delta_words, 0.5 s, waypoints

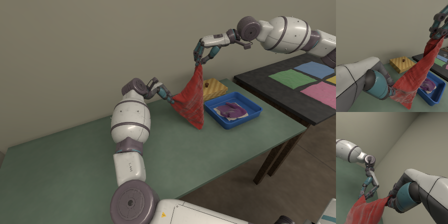R 137 343 781, -45 89 13, -89 -45 2, 0, tips 21 50 153, 31 63 155, 6 58 153. L -6 522 714, 68 73 1, 4 -2 -100, 0, tips 18 -50 153, 26 -64 155, 6 -61 153. Base. Camera 773, -4 65 76, 100 5 0

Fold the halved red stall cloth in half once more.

R right 4 down 27 away 7 tipnear 8 cw 9 tipright 6t504526489i498481492m500494496 L left 35 up 38 near 12 tipaway 2 ccw 8 tipleft 13t507472489i503521491m501506497 B500500500
